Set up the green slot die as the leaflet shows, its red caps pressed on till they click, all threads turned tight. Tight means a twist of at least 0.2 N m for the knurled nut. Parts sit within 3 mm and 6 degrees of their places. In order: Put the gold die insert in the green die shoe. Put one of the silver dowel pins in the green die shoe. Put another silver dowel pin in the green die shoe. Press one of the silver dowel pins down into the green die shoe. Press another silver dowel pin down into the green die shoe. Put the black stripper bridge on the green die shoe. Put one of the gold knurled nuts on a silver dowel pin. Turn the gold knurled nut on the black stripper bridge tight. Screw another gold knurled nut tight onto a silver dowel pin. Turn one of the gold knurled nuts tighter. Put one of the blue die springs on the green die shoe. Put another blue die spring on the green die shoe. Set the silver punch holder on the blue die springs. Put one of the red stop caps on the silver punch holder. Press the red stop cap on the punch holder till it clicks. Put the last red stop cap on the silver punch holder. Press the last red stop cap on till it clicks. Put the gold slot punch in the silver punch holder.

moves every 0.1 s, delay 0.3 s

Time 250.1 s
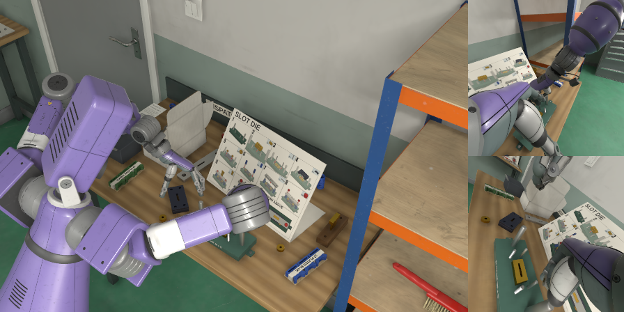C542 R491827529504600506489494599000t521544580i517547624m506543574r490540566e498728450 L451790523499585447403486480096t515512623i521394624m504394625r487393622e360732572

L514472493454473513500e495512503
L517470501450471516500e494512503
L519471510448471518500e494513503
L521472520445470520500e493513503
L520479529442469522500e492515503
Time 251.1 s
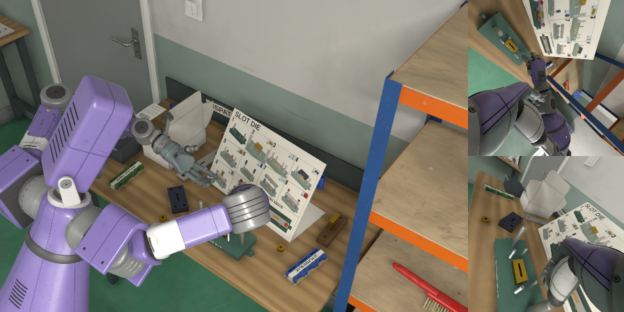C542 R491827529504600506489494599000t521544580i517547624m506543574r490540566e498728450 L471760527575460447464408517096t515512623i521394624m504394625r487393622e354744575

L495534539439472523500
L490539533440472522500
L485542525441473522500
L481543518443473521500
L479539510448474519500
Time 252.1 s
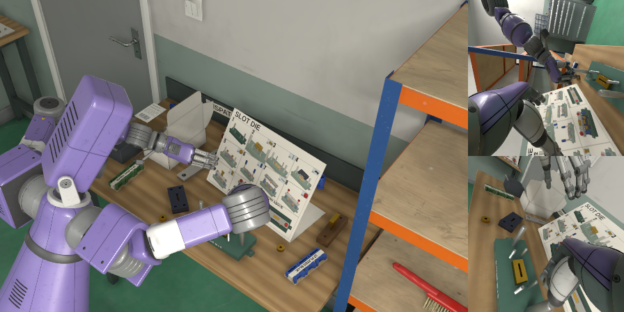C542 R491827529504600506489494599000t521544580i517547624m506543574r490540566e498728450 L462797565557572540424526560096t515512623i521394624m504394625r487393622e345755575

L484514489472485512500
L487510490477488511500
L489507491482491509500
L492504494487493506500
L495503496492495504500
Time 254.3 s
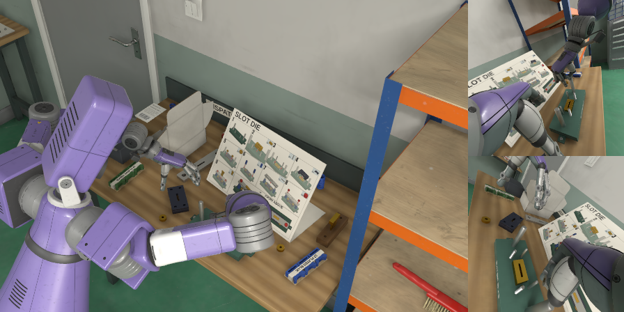C542 R490827529503600506489495599000t521544580i517547624m506543574r490540566e501737442 L446812554516596476401515492096t515512623i521394624m504394625r487393622e341760575

R476491456499494504500e493490463
R477491461499492505500e492489467
R480491469499491506500e493503465
R485493478502492505500e493522461
R491496487509497501500
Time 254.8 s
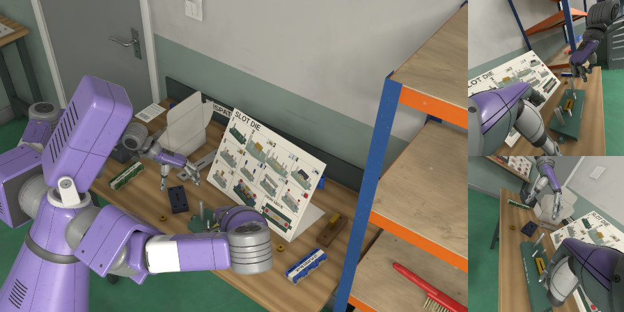C542 R480823509497600506480494598000t521544580i517547624m506543574r490540566e500733424 L446812554516596476401515492096t515512623i521394624m504394625r487393622e341760575

R497499494515503498500
R499499498517505498500
R499501498517504498500e480552459
R499501499517504497500e470565459
R499501500515505497500e468558469
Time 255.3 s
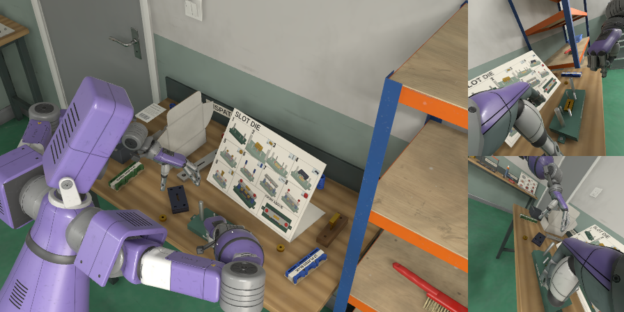C542 R474819499493598518473481594000t521544580i517547624m506543574r490540566e495742404 L446812554516596476401515492096t515512623i521394624m504394625r487393622e341760575

R499501503513505498500 L500501500
R499499510508504499500
R501500517501503500500e493535508
R501500523497502501500e496544519
R500500525495501501500e497545526
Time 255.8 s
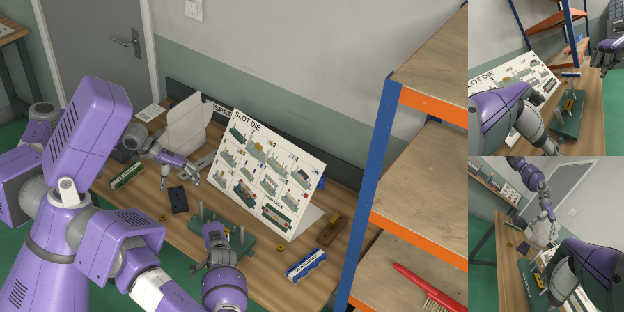C542 R473819501500589546479455587000t521544580i517547624m506543574r490540566e482770386 L446812554516596476401515492096t515512623i521394624m504394625r487393622e341760575

R501500529495501502500e498545535
R502500539494502502500e501543549
R502502549493502502500e504539563
R502502554492502502500e506530570
R502506551491503502500
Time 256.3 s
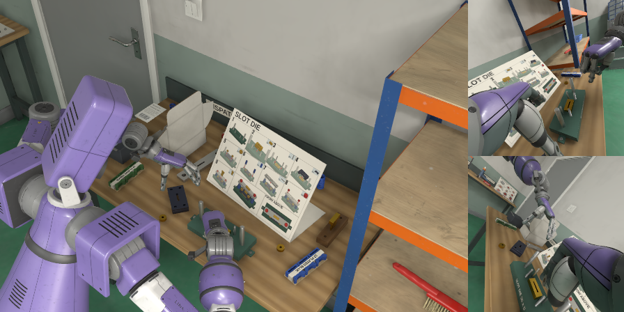C542 R473820513500590543483458589000t521544580i517547624m506543574r490540566e479792397 L446812554516596476401515492096t515512623i521394624m504394625r487393622e341760575

R502515543492503502500
R502523533494502501500
R502525517
R501521506
R500511500
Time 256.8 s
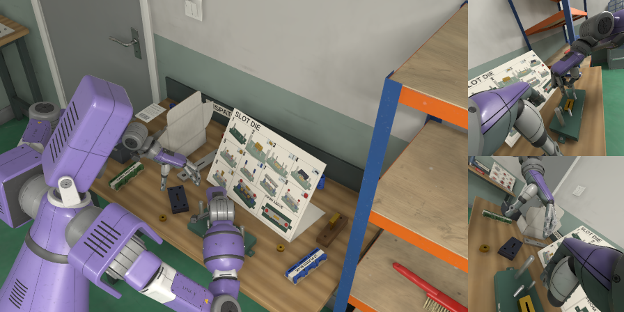C542 R474824539497596528488472595000t521544580i517547624m506543574r490540566e480807432 L446812554516596476401515492096t515512623i521394624m504394625r487393622e341760575

hold
R501500499500500500500
hold
hold
R500501500
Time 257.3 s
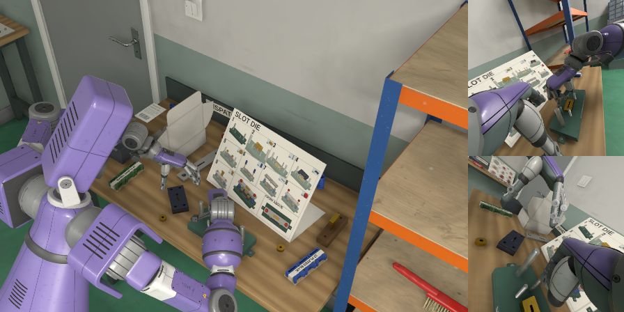C542 R474832543497597526489474596000t521544580i517547624m506543574r490540566e478810436 L446812554516596476401515492096t515512623i521394624m504394625r487393622e341760575

R500502501
R500503501
R500504500
R500506500
R500507500
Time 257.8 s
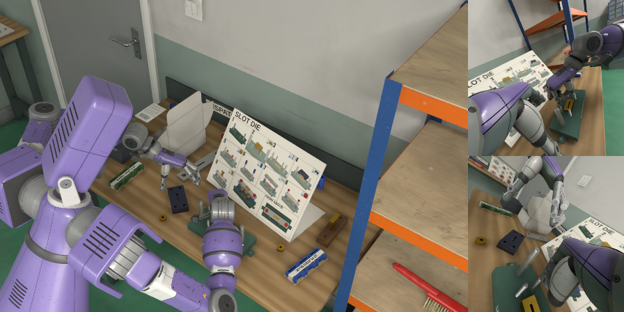C542 R474833544497597526489474596000t521544580i517547624m506543574r490540566e478810436 L446812554516596476401515492096t515512623i521394624m504394625r487393622e341760575

R500508500
R500510499
R500510499i500502501
R500512499
R500514499i500503501
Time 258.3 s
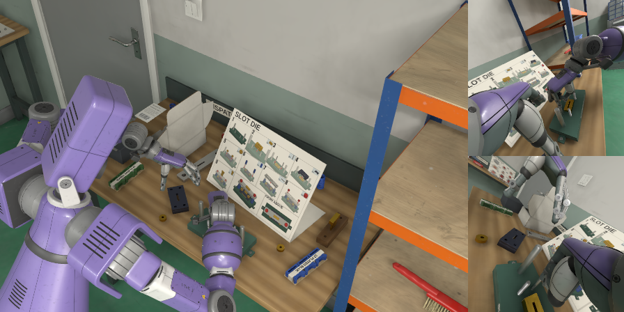C542 R474835544497596526489474596000t521544580i517546624m506543574r490540566e477810436 L446812554516596476401515492096t515512623i521394624m504394625r487393622e341760575

R500515498i499502501
R500516498
R500516499
R500516498
hold
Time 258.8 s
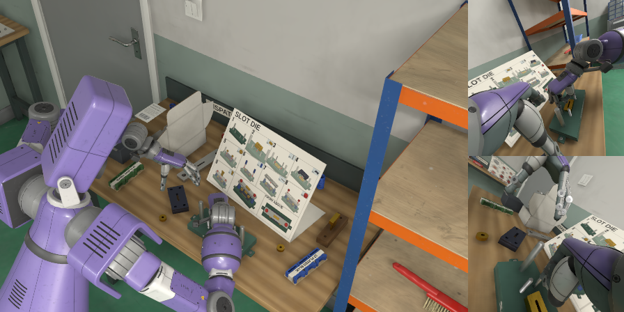C542 R474838544497596527489473596000t521544580i517548625m506543574r490540566e476811435 L446812554516596476401515492096t515512623i521394624m504394625r487393622e341760575

Ri499503501
hold
R500514498i499504501 L501501502
R500506498 L504503511500502501500
R500496498497501500500 L507505521501505502500
R503489497499505500500i499504501 L510507532502507502500
R506485495500510500500 L512509537503508503500
R507489493500514500500i500502501 L510509532502507503500
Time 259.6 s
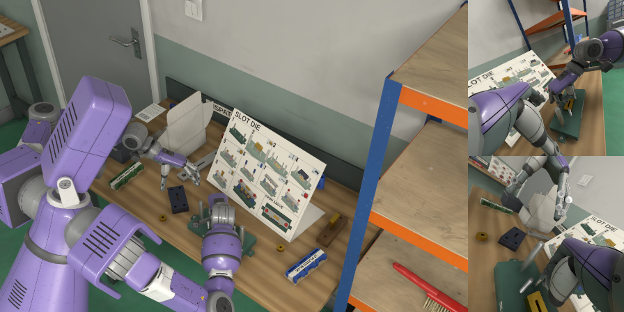C542 R474838544497596527489473596000t521544580i517548624m506543574r490540566e476811435 L446813555515596476401514493096t515512623i521394624m504394625r487393622e341760575

R508494492500517500500i500501500 L507507523502505501500
R509497492500518500500i500499500 L503504513502503500500
R508497492500518500500i500499500 L501501504501501500500
R508497492500518500500i500499500
R509498492500518500500
